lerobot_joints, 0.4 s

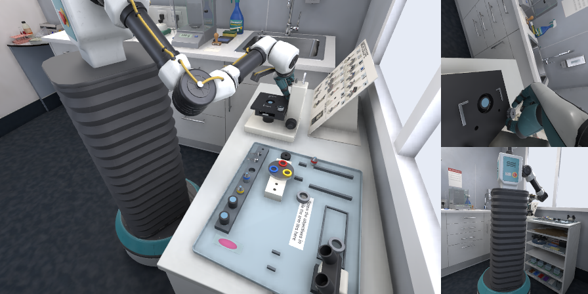R joints 4 46 102 62 -60 -59, 483 -412 956, 35 -24 -90, 55 83 0, 14, tips 15 26 124, 15 67 125, 7 43 74, -10 40 66, -22 39 60. Torso joints 449. Base. Camera -227 -880 1382, 48 60 -65, 77 -64 -3
{"j1.pos": 3.6, "j2.pos": 46.4, "j3.pos": 101.8, "j4.pos": 61.6, "j5.pos": -60.2, "j6.pos": -58.7, "grip.pos": 15, "thumb_x.pos": 14.7, "thumb_y.pos": 26.3, "thumb_z.pos": 124.3, "index_x.pos": 15.5, "index_y.pos": 67.3, "index_z.pos": 125.5, "middle_x.pos": 6.6, "middle_y.pos": 43.3, "middle_z.pos": 73.6, "ring_x.pos": -9.8, "ring_y.pos": 40.5, "ring_z.pos": 66.1, "little_x.pos": -21.7, "little_y.pos": 39.1, "little_z.pos": 59.6, "t1.pos": 448.8, "forward.pos": 0.0, "left.pos": 0.0, "turn_left.pos": 0.0}

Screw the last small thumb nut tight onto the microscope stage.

{"j1.pos": 2.5, "j2.pos": 43.8, "j3.pos": 104.0, "j4.pos": 51.6, "j5.pos": -59.3, "j6.pos": -47.7, "grip.pos": 7, "thumb_x.pos": 15.4, "thumb_y.pos": 31.6, "thumb_z.pos": 123.5, "index_x.pos": 15.5, "index_y.pos": 59.8, "index_z.pos": 125.6, "middle_x.pos": 6.6, "middle_y.pos": 43.4, "middle_z.pos": 73.8, "ring_x.pos": -9.9, "ring_y.pos": 40.5, "ring_z.pos": 66.2, "little_x.pos": -21.3, "little_y.pos": 39.1, "little_z.pos": 59.0, "t1.pos": 448.8, "forward.pos": 0.1, "left.pos": 0.1, "turn_left.pos": 0.0}
